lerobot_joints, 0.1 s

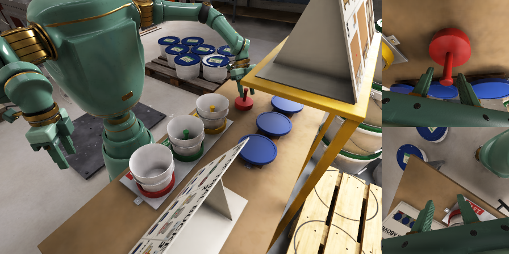R joints 116 80 -107 131 121 -110 40, 371 -360 1016, 9 -9 -99, -71 69 -13, 46. L joints 82 64 -92 91 97 -53 12, 569 354 899, 43 -24 -87, 50 87 0, 46. Torso joints 327. Base. Camera 856 -422 1432, -46 57 -68, 80 60 -4
{"right_j1.pos": 116.0, "right_j2.pos": 80.1, "right_j3.pos": -106.6, "right_j4.pos": 131.0, "right_j5.pos": 121.5, "right_j6.pos": -109.7, "right_j7.pos": 39.9, "right_grip.pos": 42, "left_j1.pos": 81.6, "left_j2.pos": 64.1, "left_j3.pos": -91.6, "left_j4.pos": 91.2, "left_j5.pos": 97.5, "left_j6.pos": -52.5, "left_j7.pos": 11.8, "left_grip.pos": 42, "t1.pos": 327.3, "forward.pos": 0.0, "left.pos": 0.0, "turn_left.pos": 0.0}

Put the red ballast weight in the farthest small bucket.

{"right_j1.pos": 116.0, "right_j2.pos": 80.1, "right_j3.pos": -106.6, "right_j4.pos": 131.0, "right_j5.pos": 121.5, "right_j6.pos": -109.7, "right_j7.pos": 39.9, "right_grip.pos": 42, "left_j1.pos": 81.2, "left_j2.pos": 63.7, "left_j3.pos": -91.7, "left_j4.pos": 90.7, "left_j5.pos": 97.0, "left_j6.pos": -52.0, "left_j7.pos": 11.8, "left_grip.pos": 42, "t1.pos": 327.3, "forward.pos": 0.1, "left.pos": 0.2, "turn_left.pos": 0.0}
